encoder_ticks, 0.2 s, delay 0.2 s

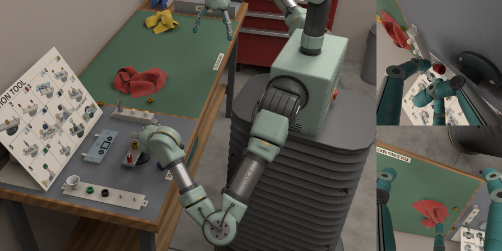R joints 112 41 -77 109 -118 140 110, 410 -191 1058, 0 0 -100, 0 100 0, 142, tips 0 -82 147, 71 41 147, -71 41 147. L joints 5 48 10 130 -134 85 147, 460 278 855, 64 -52 -56, -44 35 -83, 36, tips 0 -28 102, 22 -12 146, -22 -12 146. Torso joints 249. Base. Camera -159 1190 1784, 35 -70 -63, -90 -45 0
3326,2513,1168,3287,703,3646,3301,142,0,-82,147,71,41,147,-71,41,147,2106,2591,2159,3531,528,3012,3722,36,0,-28,102,22,-12,146,-22,-12,146,249,0,0,2048

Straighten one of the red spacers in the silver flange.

3326,2513,1168,3287,703,3646,3301,142,0,-82,147,71,41,147,-71,41,147,2089,2580,2158,3523,523,2998,3708,36,0,-28,102,21,-12,146,-22,-12,146,249,0,0,2048
